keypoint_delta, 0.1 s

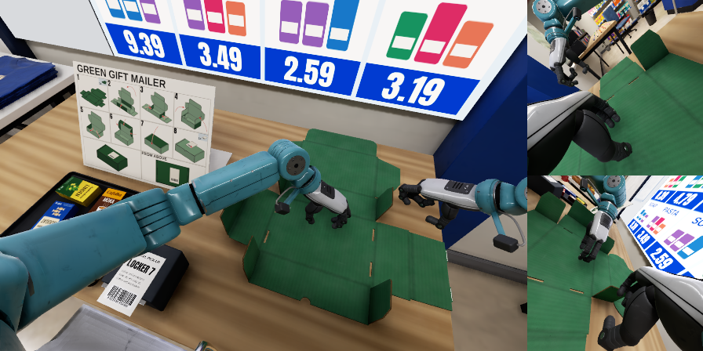R 351 509 315, -8 99 10, -67 -13 73, 26, tips 16 18 107, 16 75 107, 6 44 74. L 149 563 322, 0 100 1, -99 0 14, 41, tips 15 -19 124, 21 -76 125, 4 -75 125. Base. Head 19 50. Camera 595, 0 77 64, 100 0 0

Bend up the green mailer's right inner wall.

R529517459504500495496500500t500500500i500500500m500500499 L509507484500500500500500500t500500500i500500500m500500500 B500500500 E501500
